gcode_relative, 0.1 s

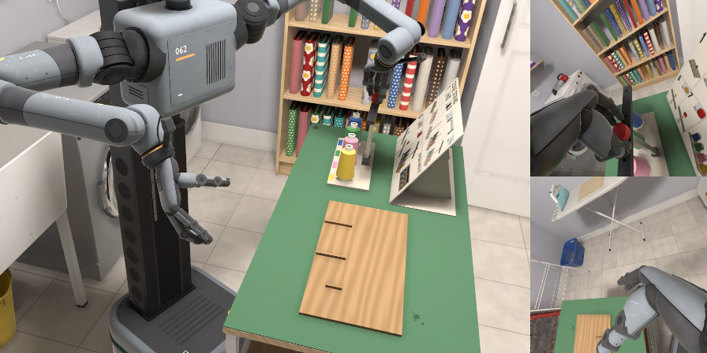R 457 -288 292, 63 62 -45, 26 -73 -64, 96, tips 17 -13 122, 29 106 123, 6 107 125, -18 107 121. L 365 509 257, 1 2 -100, 77 -64 0, 38, tips 17 -20 123, 26 -74 124, 6 -75 125, -13 -40 66. Base. Camera 1055 -880 916, -53 66 -54, 76 65 4

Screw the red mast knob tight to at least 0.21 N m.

T2 G91 G1 X0.1 Y1.0 Z-0.3 A0.0 B0.0 C10.8 S37.9
